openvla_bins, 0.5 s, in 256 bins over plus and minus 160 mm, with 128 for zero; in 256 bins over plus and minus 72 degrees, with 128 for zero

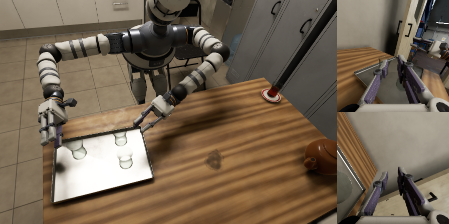R -347 85 600, 37 67 -65, -32 -56 -76, 24. L -101 51 728, -64 57 -52, -73 -65 18, 24. Camera 715, 10 -65 -75

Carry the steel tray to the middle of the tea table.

113 140 133 159 167 109 52 148 142 132 146 112 101 50
